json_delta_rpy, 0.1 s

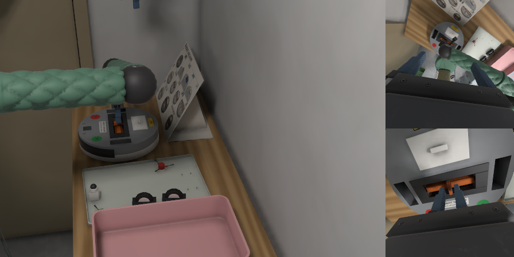R 721 96 883, 0 0 -100, -33 -94 0, 22. L 796 88 1347, 0 0 -100, 0 -100 0, 110. Camera 51 -1668 1921, 43 75 -50, 87 -50 0

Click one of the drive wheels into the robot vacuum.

{"right": {"position": {"x": -5.6, "y": -20.3, "z": 5.5}, "rotation": {"roll": 0.0, "pitch": -0.1, "yaw": -0.5}, "grip": 0.34}}
